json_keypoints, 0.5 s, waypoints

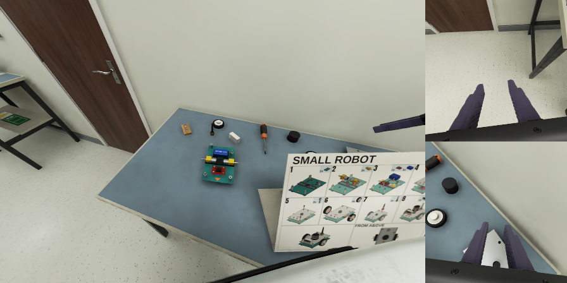R 427 -738 1016, 58 8 -81, 17 -98 2, 32. L 425 623 968, 46 -10 -88, -34 -94 -8, 48. Base. Camera 149 -16 1369, 68 -14 -72, -20 -98 0
{"right": {"points": [357.6, -747.5, 1113.7, 422.7, -712.1, 1015.9, 431.6, -763.2, 1017.1]}, "left": {"points": [369.6, 634.8, 1074.3, 412.9, 591.5, 965.7, 436.1, 655.2, 970.8]}, "base": [0.0, 0.0, 0.000]}

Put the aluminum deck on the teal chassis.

{"right": {"points": [290.8, -778.7, 1026.4, 362.5, -747.7, 931.7, 366.0, -799.5, 931.5]}, "left": {"points": [369.7, 634.8, 1074.2, 413.0, 591.5, 965.6, 436.2, 655.2, 970.7]}, "base": [-0.2, 0.0, 0.000]}
